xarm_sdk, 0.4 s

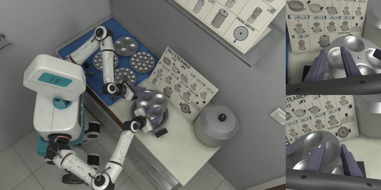R 577 -17 1053, 66 53 -54, 41 -85 -33, 39. L 511 118 1050, 81 21 -55, 43 -84 32, 39. Base. Camera 368 -603 2394, 8 46 -88, 100 -6 6
right.set_servo_cartesian([577.4, -16.9, 1052.9, -148.5, -50.7, 0.4])
right.set_gripper_position(258)
left.set_servo_cartesian([511.4, 117.9, 1050.0, 149.5, -50.7, 51.6])
left.set_gripper_position(257)
base.move(0.0, 0.0, 0.0)

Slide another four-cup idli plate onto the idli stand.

right.set_servo_cartesian([570.0, -9.2, 1052.0, -147.4, -50.4, 0.7])
right.set_gripper_position(252)
left.set_servo_cartesian([510.4, 113.2, 1051.8, 147.8, -50.4, 52.0])
left.set_gripper_position(250)
